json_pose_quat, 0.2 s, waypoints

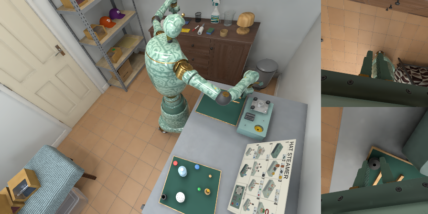R 471 -427 25, 0 1 -100, -23 -97 -1, 24. L 364 659 233, -1 0 -100, 62 -78 -1, 11. Base. Camera -218 -971 1072, 4 58 -81, 92 -33 -19
{"right": {"position": [0.471, -0.427, 0.025], "rotation": [0.003, -0.993, 0.116, 0.000], "gripper": 0.024}, "left": {"position": [0.364, 0.659, 0.233], "rotation": [0.004, -0.944, -0.329, 0.004], "gripper": 0.011}, "base": [0.000, 0.000, 0.000]}

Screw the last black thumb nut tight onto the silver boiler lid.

{"right": {"position": [0.471, -0.427, 0.043], "gripper": 0.018}}
